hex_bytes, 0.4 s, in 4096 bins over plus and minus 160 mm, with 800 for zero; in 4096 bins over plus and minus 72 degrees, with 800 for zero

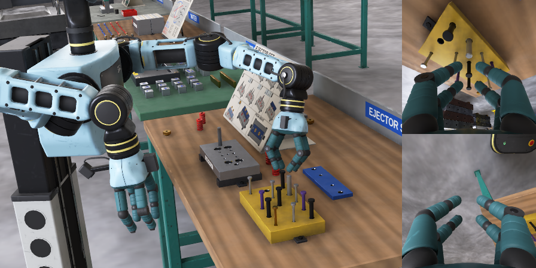R -148 501 957, 14 99 -1, 11 0 99, 22, tips 19 -19 131, 19 19 131, -19 19 131, -19 -20 131. L 165 580 1335, -18 94 -29, 86 0 -52, 19, tips 19 18 131, 19 -18 131, -19 -18 131, -19 18 131. Base. Camera 1521, -3 34 94, 100 8 0

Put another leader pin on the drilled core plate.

800800800800800800CC880080080080080080080080080080080080086A805906800800800D51800800800800800800800800800800800800800800800
